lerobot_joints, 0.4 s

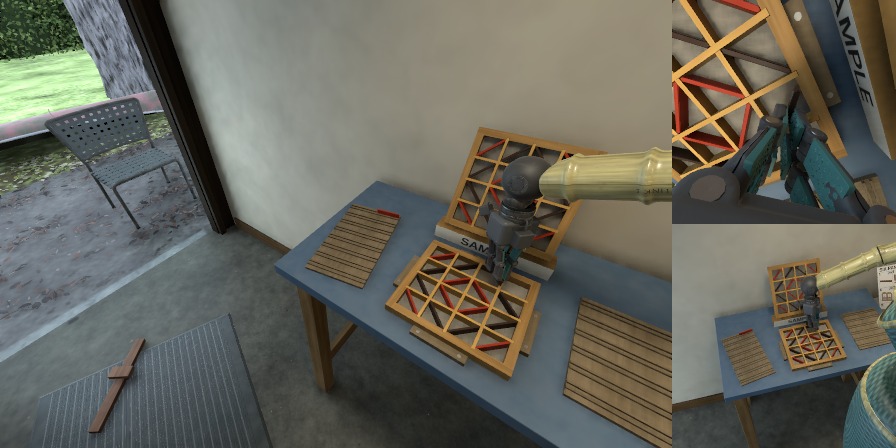R joints 130 48 40 112 110 72 33, 689 -341 63, -12 -3 -99, 25 -97 0, 5. Torso joints 593. Base. Camera 172 -46 608, 76 13 -64, 14 -99 -4
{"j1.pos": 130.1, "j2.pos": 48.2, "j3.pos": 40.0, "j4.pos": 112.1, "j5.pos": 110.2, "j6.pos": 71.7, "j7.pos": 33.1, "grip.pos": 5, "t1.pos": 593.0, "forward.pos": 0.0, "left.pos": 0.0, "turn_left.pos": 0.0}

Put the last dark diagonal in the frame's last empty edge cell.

{"j1.pos": 130.0, "j2.pos": 47.9, "j3.pos": 40.1, "j4.pos": 112.0, "j5.pos": 110.3, "j6.pos": 71.7, "j7.pos": 33.2, "grip.pos": 0, "t1.pos": 593.0, "forward.pos": 0.0, "left.pos": 0.0, "turn_left.pos": 0.0}
